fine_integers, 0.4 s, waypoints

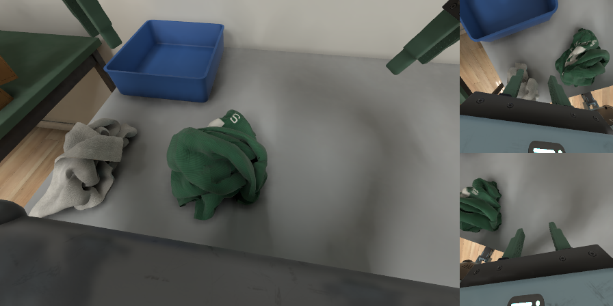R 499 -210 254, 18 12 -98, 56 -83 0, 51. L 501 264 255, 13 -7 -99, -51 -86 0, 51. Base. Head 9 57. Camera 215 10 390, 54 8 -84, 15 -99 0
49855,-20964,25352,-29300,-9047,-3165,5065,50113,26435,25477,29902,-8161,2204,5080,0,0,0,1487,9970

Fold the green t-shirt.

49833,-20953,25369,-29300,-9047,-3164,5065,49154,25520,24579,30026,-7913,1970,5080,-3,-14,0,1489,9978
